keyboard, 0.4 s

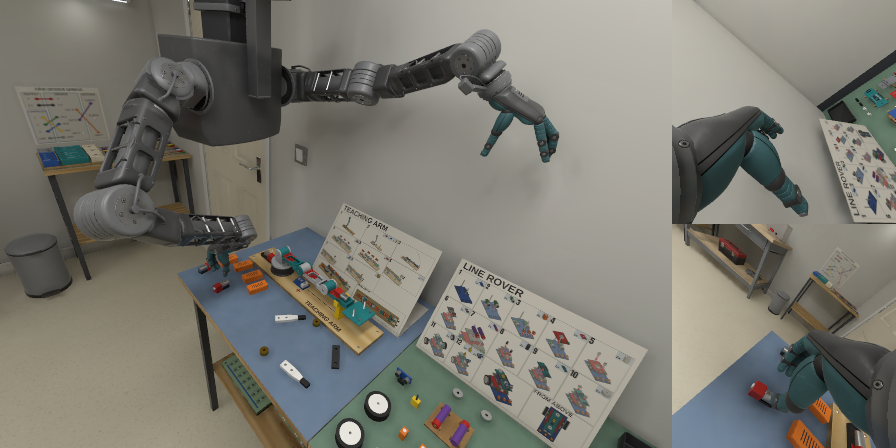R -329 660 833, -1 100 0, -81 -1 58, 35, tips 15 22 124, 23 72 125, 7 72 125, -10 40 66. L 406 139 658, 25 96 14, -84 14 52, 96, tips 15 12 123, 21 -106 124, 4 -106 125, -13 -107 122. Base. Camera 1591, 5 47 88, 100 -10 0

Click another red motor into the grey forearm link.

R> a1 f5 s1 x1 thumb 0 1 0
